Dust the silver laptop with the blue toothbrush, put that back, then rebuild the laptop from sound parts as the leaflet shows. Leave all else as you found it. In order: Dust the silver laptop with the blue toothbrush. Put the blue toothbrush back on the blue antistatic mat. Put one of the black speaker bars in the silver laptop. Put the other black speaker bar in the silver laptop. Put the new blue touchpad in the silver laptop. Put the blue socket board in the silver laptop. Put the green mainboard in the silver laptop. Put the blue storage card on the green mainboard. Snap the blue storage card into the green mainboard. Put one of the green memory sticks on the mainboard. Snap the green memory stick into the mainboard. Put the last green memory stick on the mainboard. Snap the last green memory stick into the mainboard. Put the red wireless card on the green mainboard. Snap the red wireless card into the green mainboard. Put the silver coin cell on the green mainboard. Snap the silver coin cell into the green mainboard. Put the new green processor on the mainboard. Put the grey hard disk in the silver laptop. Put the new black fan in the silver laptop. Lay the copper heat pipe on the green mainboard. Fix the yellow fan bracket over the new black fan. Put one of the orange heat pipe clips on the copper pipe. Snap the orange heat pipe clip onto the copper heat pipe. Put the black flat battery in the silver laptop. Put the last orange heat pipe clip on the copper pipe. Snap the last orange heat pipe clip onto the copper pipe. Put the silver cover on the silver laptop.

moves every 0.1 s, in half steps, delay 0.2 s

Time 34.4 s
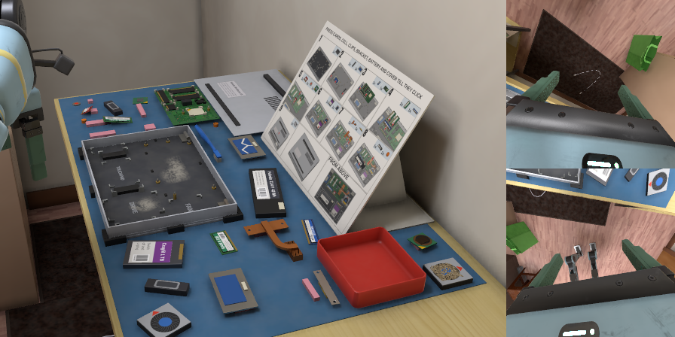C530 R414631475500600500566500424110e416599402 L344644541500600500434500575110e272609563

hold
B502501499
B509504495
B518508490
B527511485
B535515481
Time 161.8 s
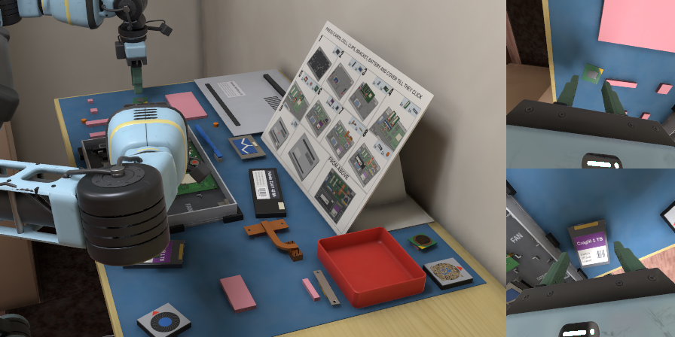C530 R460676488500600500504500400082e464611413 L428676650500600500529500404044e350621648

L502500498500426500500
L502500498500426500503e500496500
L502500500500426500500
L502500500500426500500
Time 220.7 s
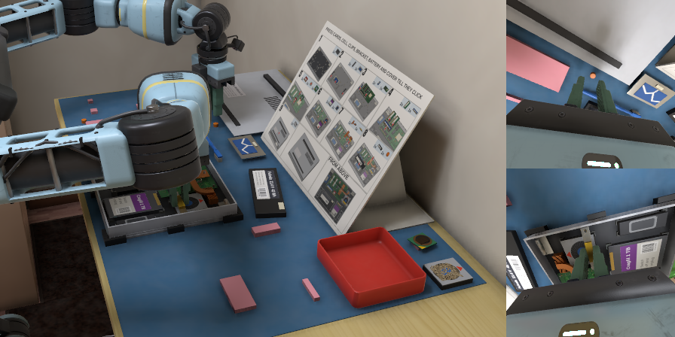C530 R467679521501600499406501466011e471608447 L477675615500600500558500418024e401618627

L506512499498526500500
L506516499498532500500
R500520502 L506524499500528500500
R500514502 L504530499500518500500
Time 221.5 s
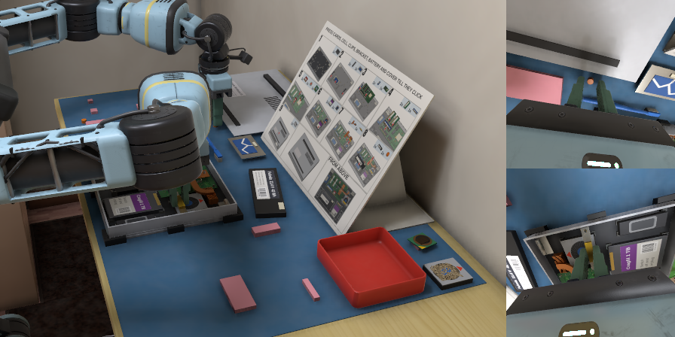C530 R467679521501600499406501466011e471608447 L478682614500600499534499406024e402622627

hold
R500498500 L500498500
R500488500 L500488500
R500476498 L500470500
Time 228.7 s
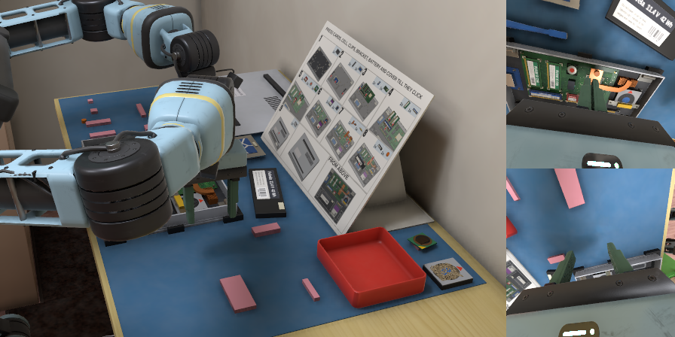C530 R487666496499600500403499475065e466604423 L470668554500600499527499404006e416614610

R557510626500514498500 L408498579500536502500
R557512626502514498500 L405500582500536502500
R552512613502512498500 L407502581500536502500
R543512595500510500500 L408502579500536502505
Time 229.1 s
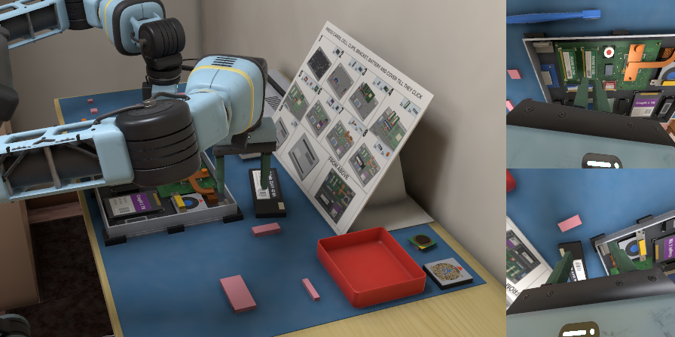C530 R500668523499600500401499485068e470607453 L451668571500600499502499400010e399614629

R533518568500508498500 L408500579500536502500e391504563
R521526545 L405498582500536500503e383502553
R512532521500502498500 L405498582500536500500e374504545
R507532508 L405500582500538500503
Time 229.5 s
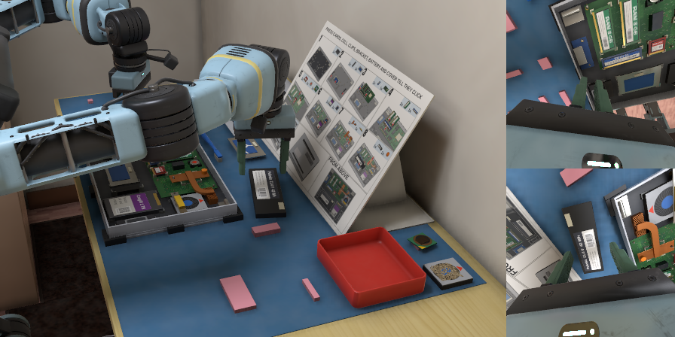C530 R507672539500600500400500491068e467612474 L431668589500600499476499403018e376616643

R502524500 L405502582502538502500
L407500583502536502500
L415500574500532502500
L425502564500528500503
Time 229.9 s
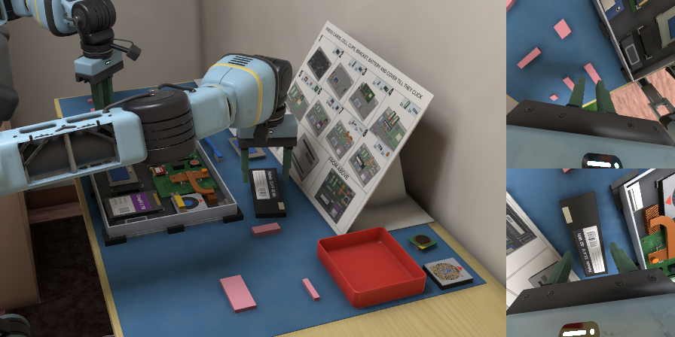C530 R508676540500600500400500491068e466615476 L414668604500600500453500412021e354617648

L447512546502522500500
L468524528502514502500
L485532513500506502500
L495532505
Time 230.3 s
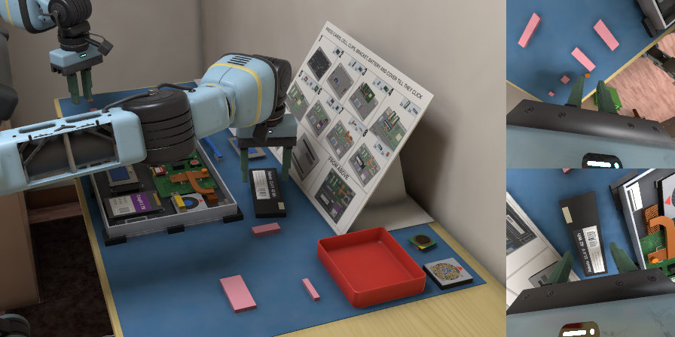C530 R508676540500600500400500491068e466615475 L400670617500600500437500422024e330620647

L498522502
L500508500
hold
hold
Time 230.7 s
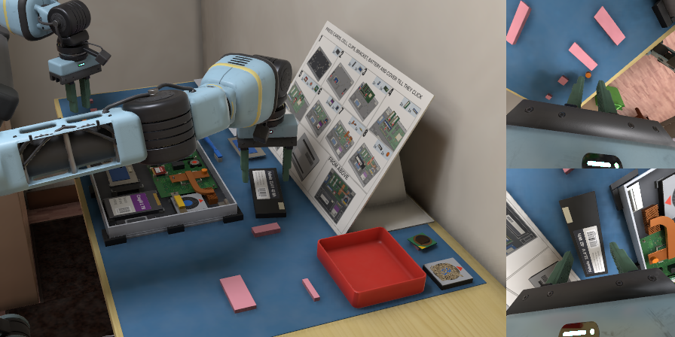C530 R508676540500600500400500491068e466615475 L399675618499600499436499423024e327621646

R503508496
R503518495
R503528495
R502534498
R502528500
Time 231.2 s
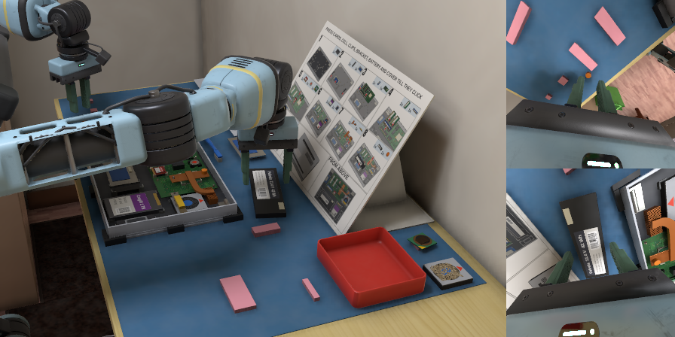C530 R508678539500600500400500491068e467615475 L399675618500600499436499423024e327621646

R500518500502500500460
R500508500502500500460
R500502500500500500460
R500500500500500500490
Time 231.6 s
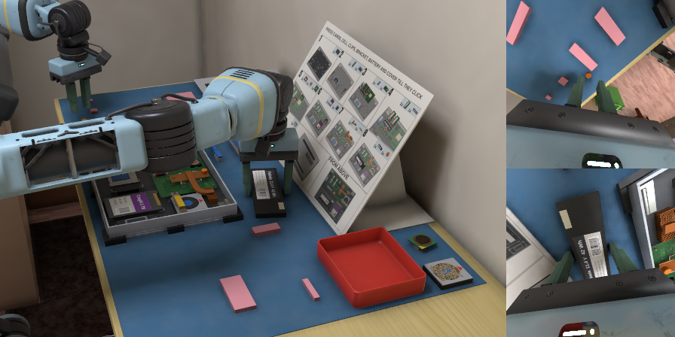C530 R509684539500600500400500491066e467619475 L399675618500600499436499423024e327621647

R500498500500500500490
R500486500500500500490
R500470500
R500444500
R496430501
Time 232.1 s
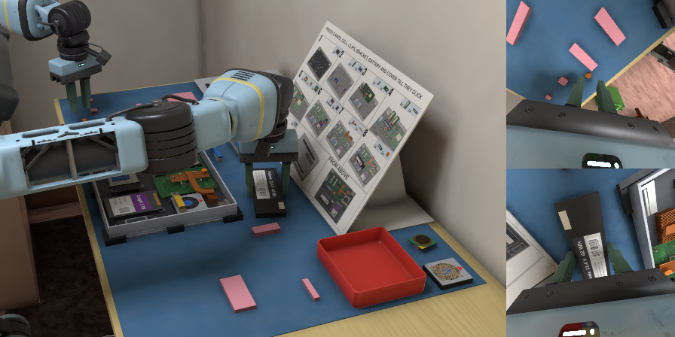C530 R509682539500600501400500491057e467617474 L399675618499600499436499423024e327621647

R476438505498498500500
R453460509498496500500
R425482515500492500500
R398492519500490500500
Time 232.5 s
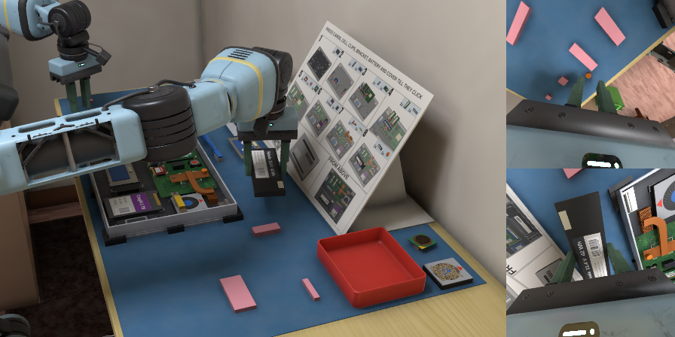C530 R505670539500600500400500490057e467610473 L399675618500600499436499423024e327621647

R379498524500488500500e499474487
R370498524500488500500
R364498525500486502500
R362498526500486502500
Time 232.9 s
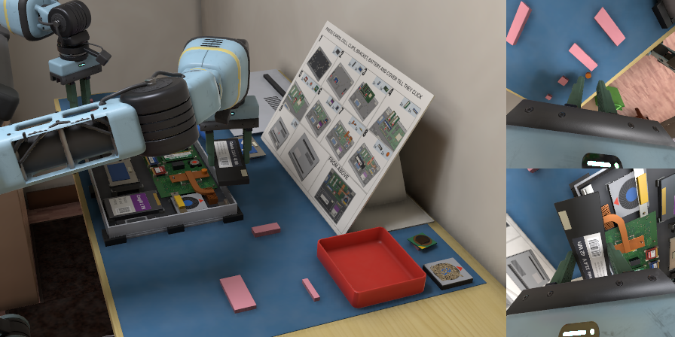C530 R483669544501600500402501483057e467605470 L399675618499600499436499423024e327621647

R364498527500486500500
R366500525500488500500
R379500524500488502500e478486545
R395500521500490502500e476486544
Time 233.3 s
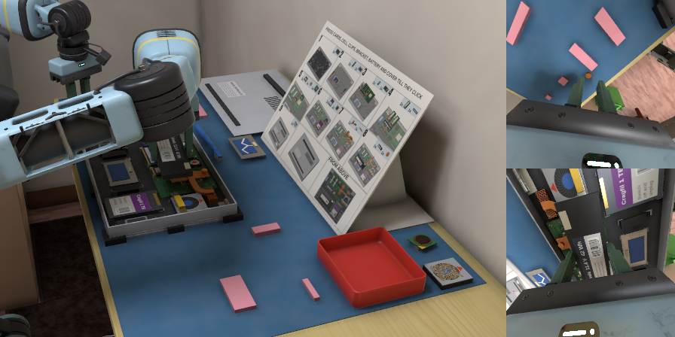C530 R454669550501600500404501473057e464602476 L399675618500600499436499423024e327621647

R427508515500492500500
R453520509
R479526504500498502500
R494528501
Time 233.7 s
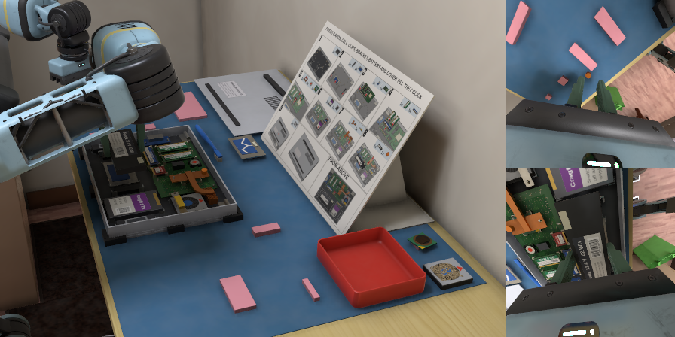C530 R436670554501600500406501467057e461601483 L399675618499600499436499423024e327621647

R500516500
hold
hold
hold
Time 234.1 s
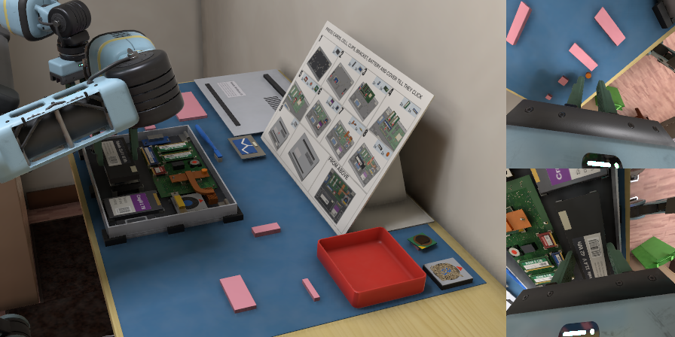C530 R433675554500600500406500466057e460604485 L399675618500600499436499423024e327621647

R504512501
R506524501
R504524501500500498500
R500516500
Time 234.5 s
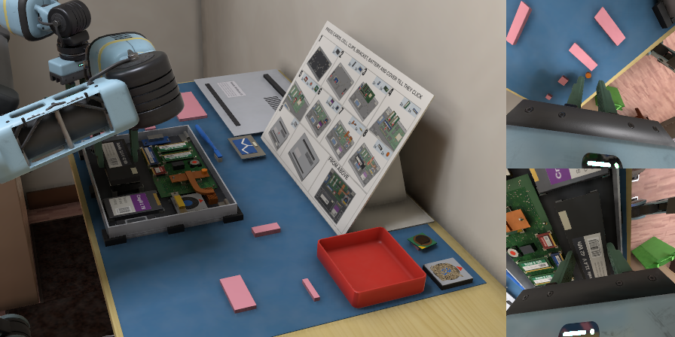C530 R433677554500600500406500466057e460604485 L399675618500600499436499423024e327621647

hold
hold
hold
R498502500502500500500
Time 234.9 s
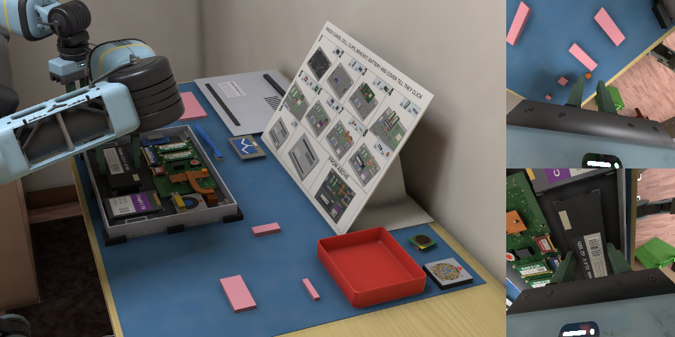C530 R434679554501600499406500466057e461606486 L399675618500600499436499423024e327621647

hold
R500504502
R500510502
R500516502
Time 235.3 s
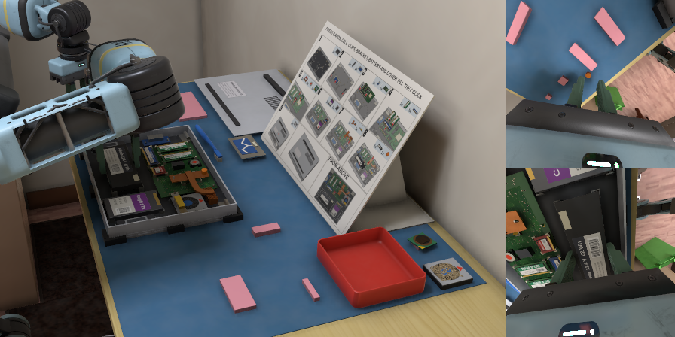C530 R434679554500600500406500466057e461606485 L399675618500600499436499423024e327621647

R498520502
R498524502
R498526502
hold
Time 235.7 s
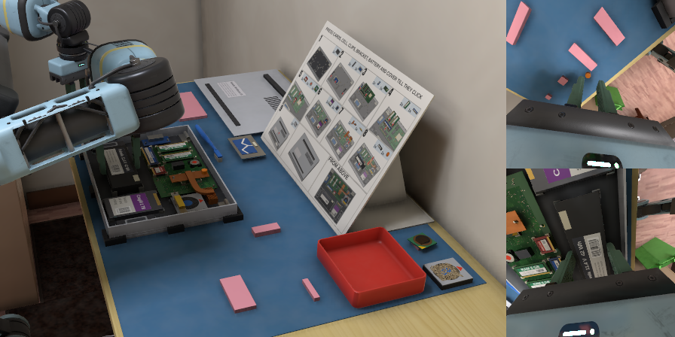C530 R434680554500600499406500466057e461606486 L399675618500600500436499423024e327621646

hold
L503510505
R498524502 L505518505
R498518502 L505530505500500498500
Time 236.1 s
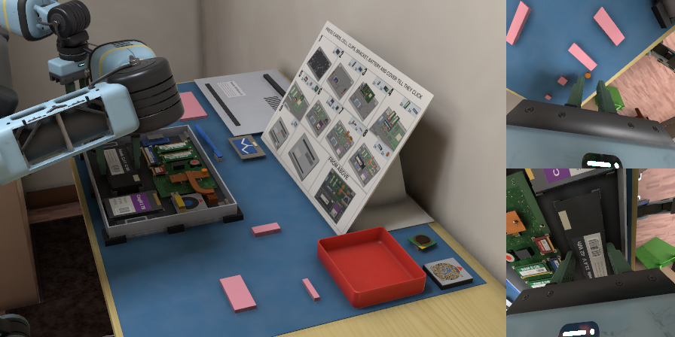C530 R434680554501600500406501466057e461607485 L399675618500600500436499423024e327621647

R498512502 L505536505
R498506502 L501530504
R498502502500500500510 L502518502500500500476
R498500502500500500506 L500508500
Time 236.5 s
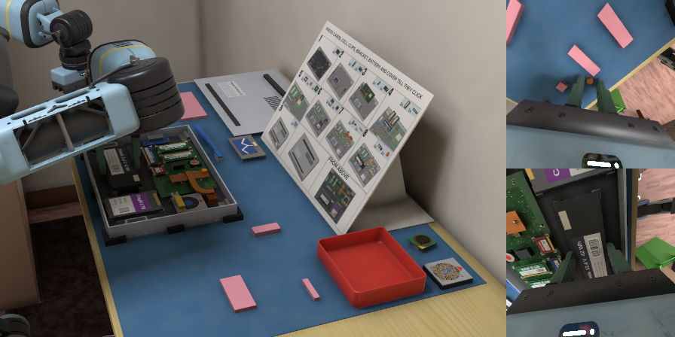C530 R434680554501600500406501466057e461606485 L400682618500600500436500423024e327622647

hold
hold
R500498498 L500498500
R500488500 L500488500
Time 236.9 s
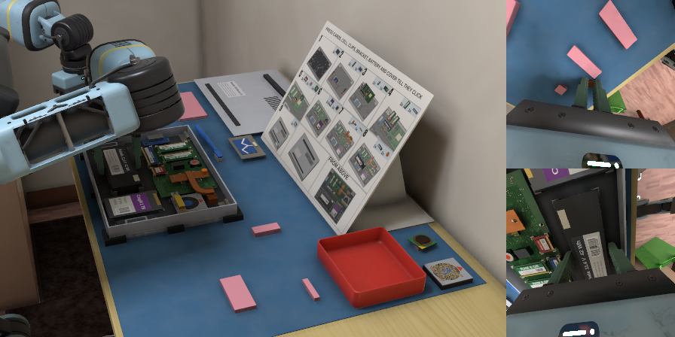C530 R433680555501600500406501466063e461606486 L400683618500600500436500423011e328622647

R500474498 L500474500
R503460495 L500452500
R509452486500498500504 L502434498
R520462465 L511440488500504500500
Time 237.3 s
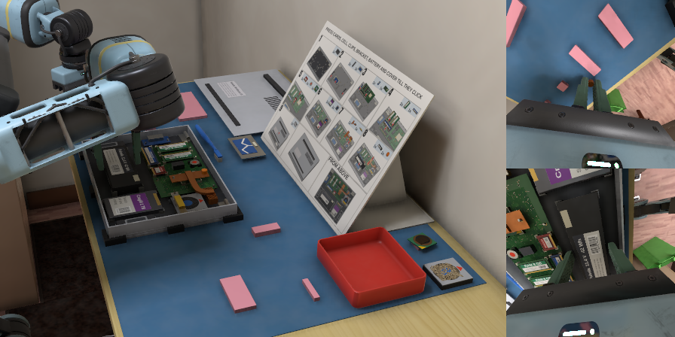C530 R433676554501600500406501466063e461605485 L400679618500600500436500423011e327622647

R531478441500500500510e521476439 L522458474500506502500
R548488416 L540478453500510502500e571486513
R558492398500500500508 L557492432500514500500e598484510
R562492388 L571500415500516500500e622482505
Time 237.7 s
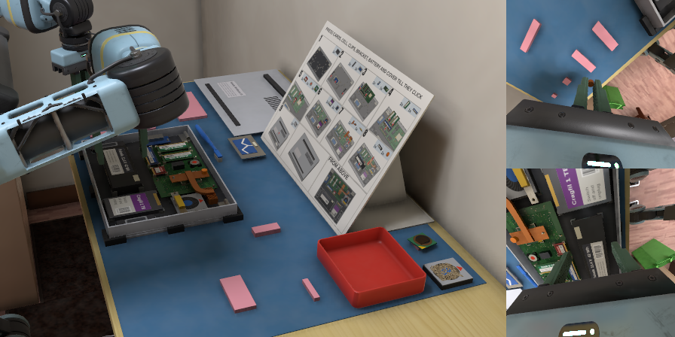C530 R440669542501600500406501466074e465599471 L404667613500600500433500426011e335619648

R563492384500500502507 L579500406500518500500
R563492384 L582500403500520500500
R563494383498500500507e496506372 L582500401498520500500
R565492383e484502370 L584500401498520498500
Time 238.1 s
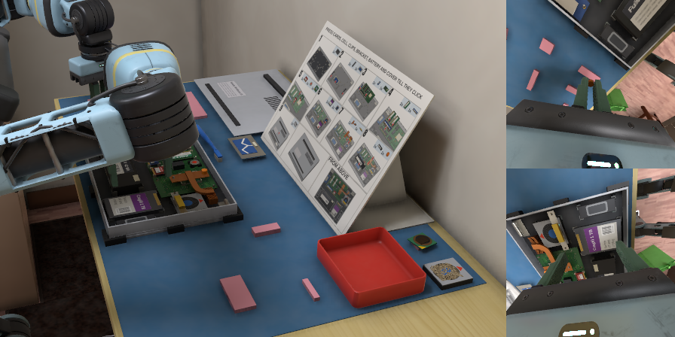C530 R453667518500600501406500466089e469599444 L420667594499600500424500436011e364616646

R563490386498500500507e475506376 L582500403500520498500
R563492384e468518381 L582502403500520500500
R560492388498502500505e462520390 L582500403500520500500
R553492401e460514408 L582500401500520498500
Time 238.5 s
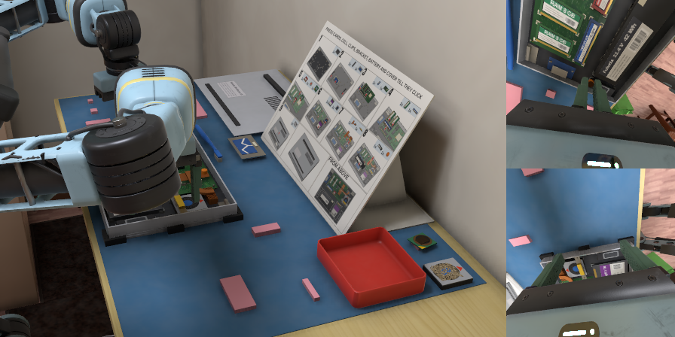C530 R466665493500600500406500466103e464602417 L437667572499600500415499448011e392615635

R543494419 L582500403498520498500
R530496445 L573502415498518500500
R519498467 L562502429500514500500
R509500486 L543506450500510498500
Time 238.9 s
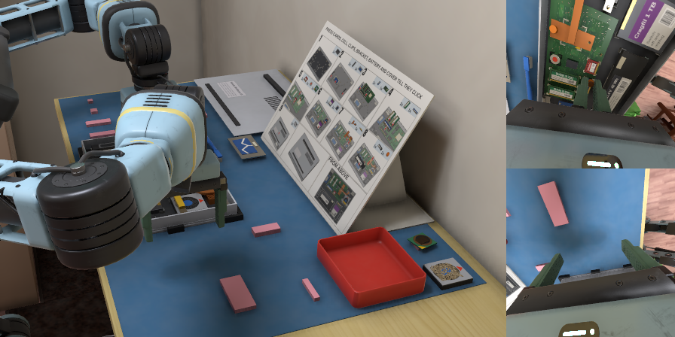C530 R474664476500600500406500466108e457604403 L452667554499600500409499459011e408614621

R503500496 L527512469498508498500
L513520488
L505524497
R500500500 L500516500
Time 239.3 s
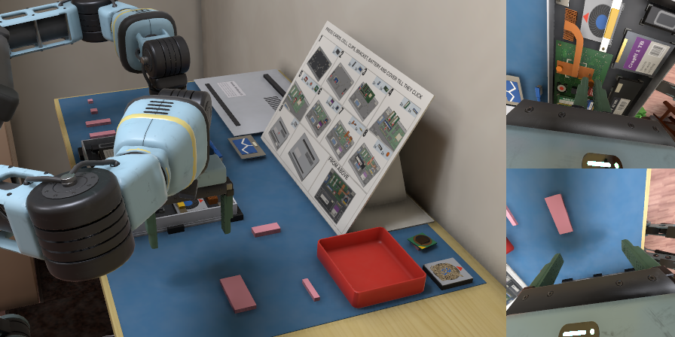C530 R476664473500600500406500466108e455605399 L461670544499600499406499466011e417616608

L500506500
hold
hold
L500508502
L499514504
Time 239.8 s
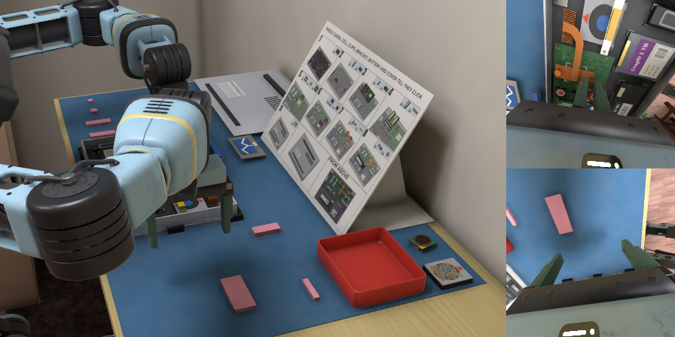C530 R476664473500600500406500466108e455605399 L461672544500600499406499466011e417617608

L499518504
L500516502
L498512500
L498506500
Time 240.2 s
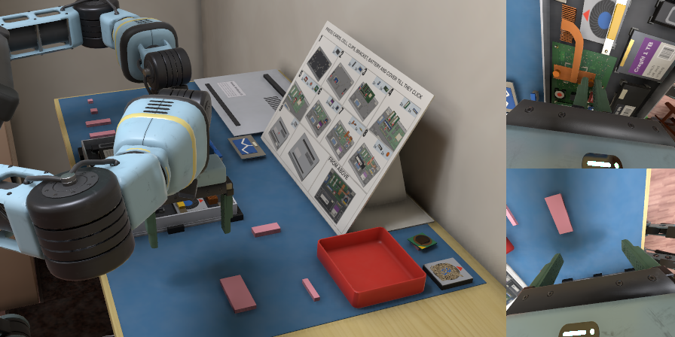C530 R476664473500600500406500466108e455605399 L461675544500600499406499466011e417619609

L500504502
L499506504
L499506504
L500506502
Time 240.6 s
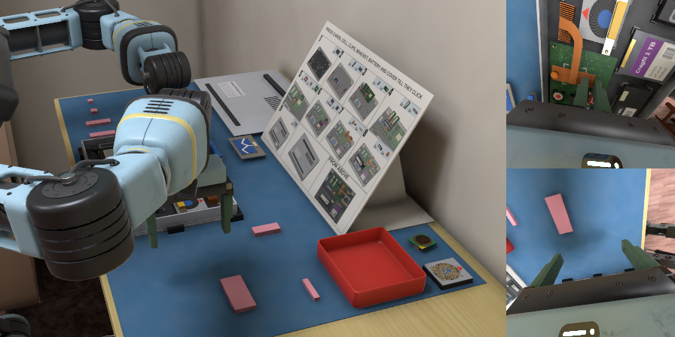C530 R476664473500600500406500466108e455605399 L460676544500600499406499466011e417620609

hold
L500504502
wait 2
L499504504502500500510
L499504504502500500506
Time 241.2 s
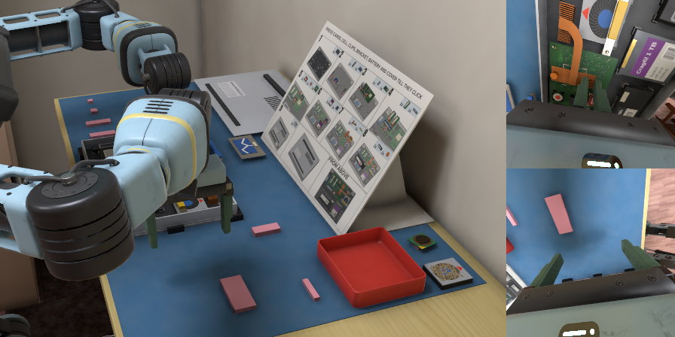C530 R476664473500600500406500466108e455605399 L460677544500600499406499466011e417620609

hold
hold
L500496498
L500490498e500490500
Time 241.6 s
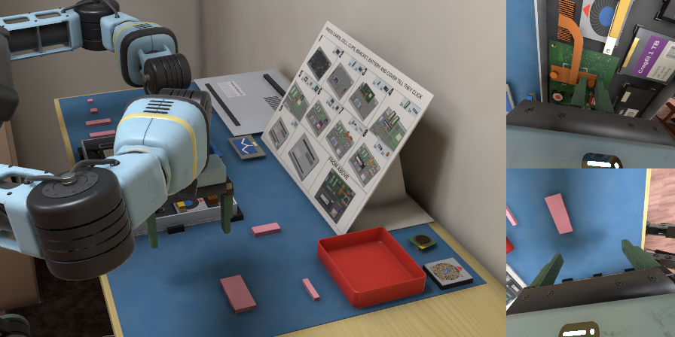C530 R476664473500600500406500466108e455605399 L460677545500600500406500466017e417620609

L500484498e500484498
L500484498
L500486498
hold
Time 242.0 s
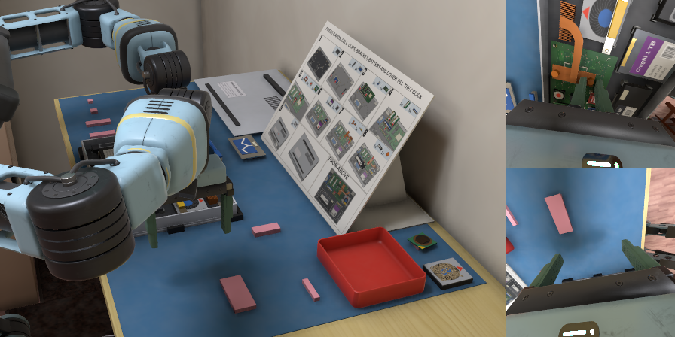C530 R476664473500600500406500466108e455605399 L460675544500600500406500466017e417618609

hold
L500500500500500500483
hold
hold
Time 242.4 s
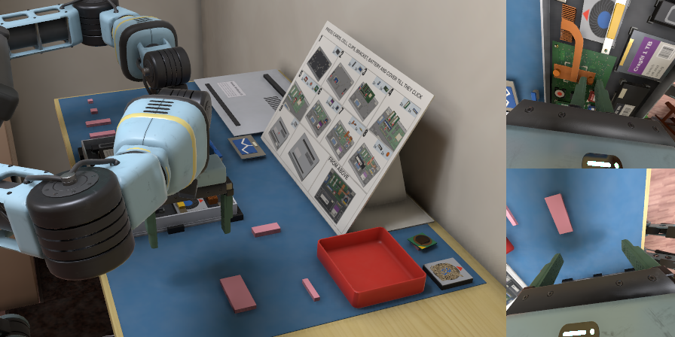C530 R476664473500600500406500466108e455605399 L460674544500600500406500466017e417617609

hold
L500502500
L500508500
L500516500
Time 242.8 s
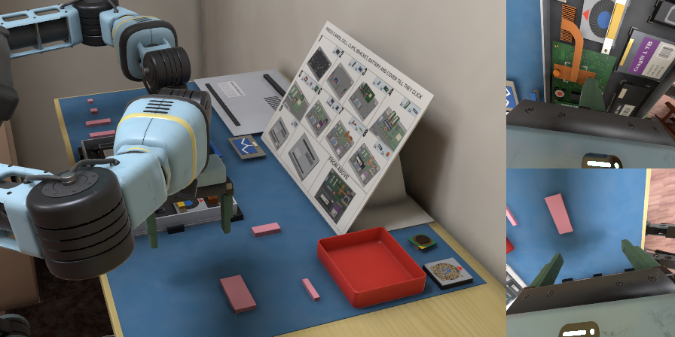C530 R476664473500600500406500466108e455605399 L460674544500600500406500466000e417617609

L500520500
L500520500
L500526500
L500528500500500502500
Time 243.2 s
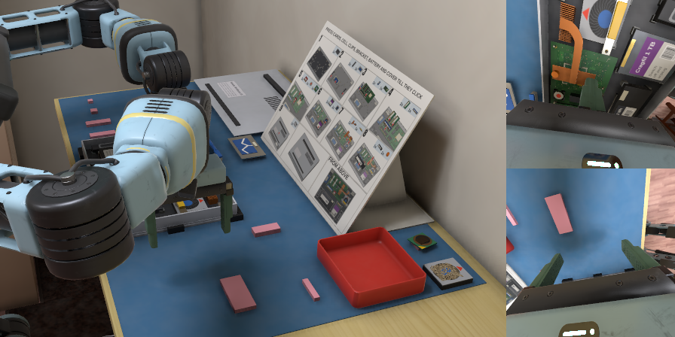C530 R476664473500600500406500466108e455605399 L460676544500600500406500466000e417619609

hold
L500528500
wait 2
L500516500
L500502500
L500488500
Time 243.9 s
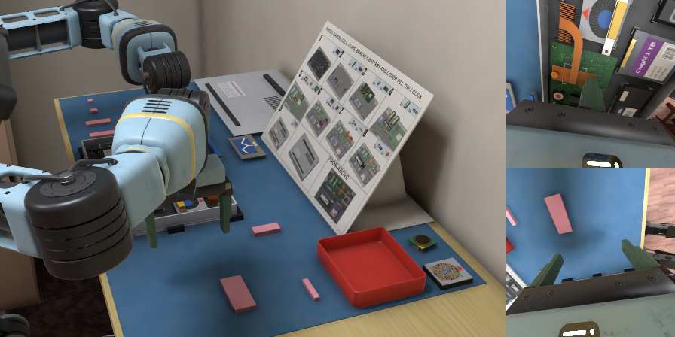C530 R476664473500600500406500466108e455605399 L460676544500600500406500466000e417619608

L500478500
L500480500
L500490500
L502486500
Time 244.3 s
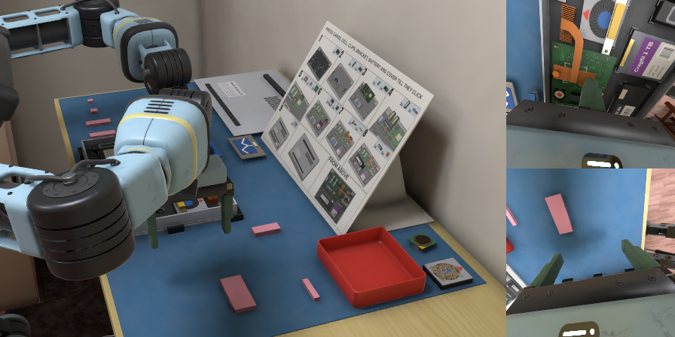C530 R476664473500600500406500466108e455605399 L460673544499600500406499466000e417617608

L500474500
L500468500
L500470500
L500482500
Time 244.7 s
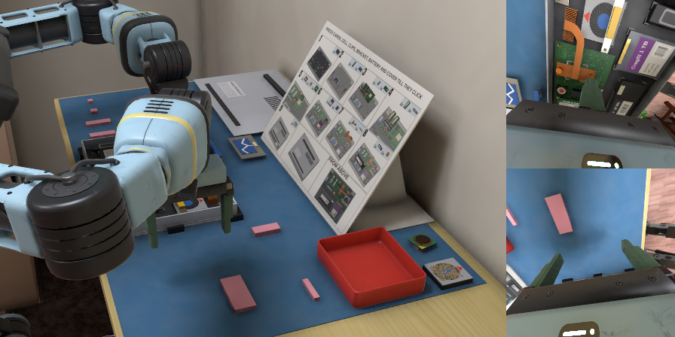C530 R476664473500600500406500466108e455605399 L460669544499600500406499466000e417615608

hold
hold
hold
B501502496
B503507485
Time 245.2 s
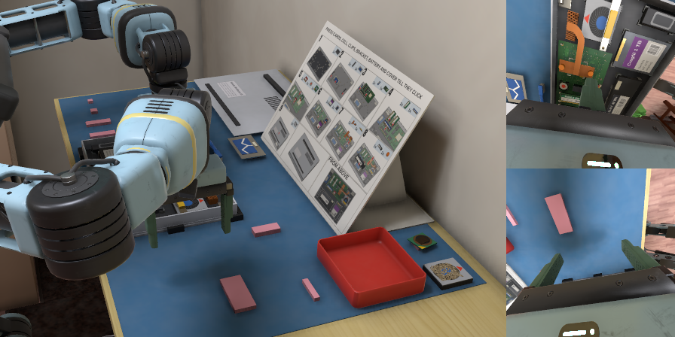C530 R476664473500600500406500466108e455605399 L460666544499600500406499466000e417614608

B507514470
B511521455
B514527443
B515531436
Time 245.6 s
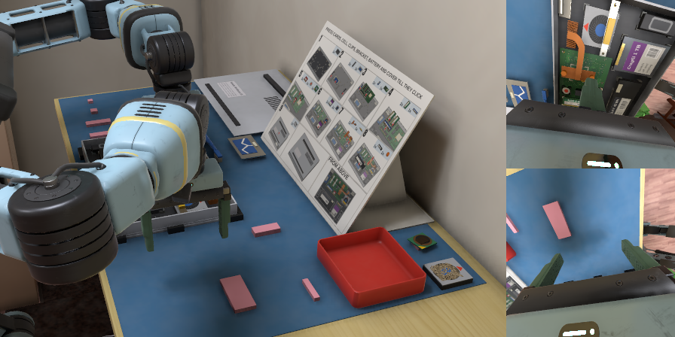C530 R475664469500600500404500472108e451605398 L463666542499600500404499472000e422614608

B516532433
B517531433
B516529437
B513525446
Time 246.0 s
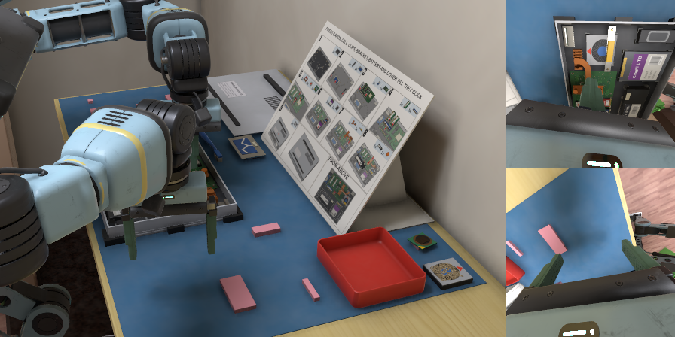C530 R468664460500600500400500493108e429605395 L473666533499600500400499493000e448614606

B510520458
B506513473
B502505488
hold
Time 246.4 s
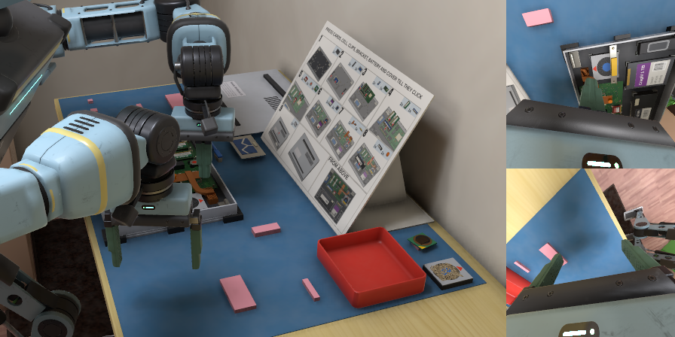C530 R464664455500600500400500506108e416605395 L478666527499600500400499506000e463614602

hold
hold
hold
L503500515500498500510
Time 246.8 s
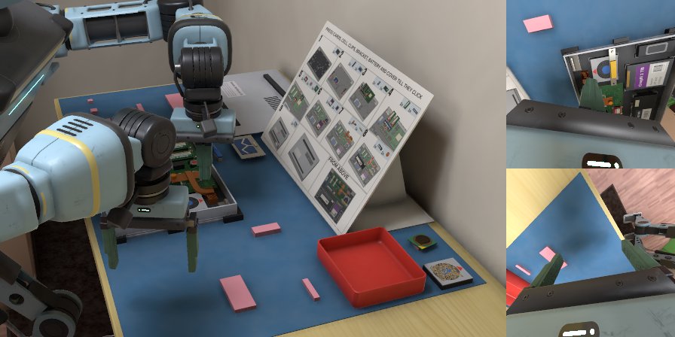C530 R463664454500600500400500507108e415605395 L477666526499600500400499506000e463614602

L506500532500498500507
L512502560500494500500
L516502587500492500505
L523502613500490500500
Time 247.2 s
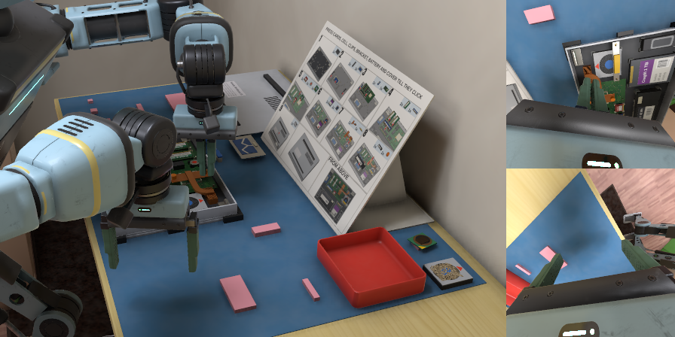C530 R463664454500600500400500507108e415605395 L478666530499600500400499505004e463614605

L528502630500488500505
L527504636500486500500
L527502636500488500503e445500599
L531502637502488500500
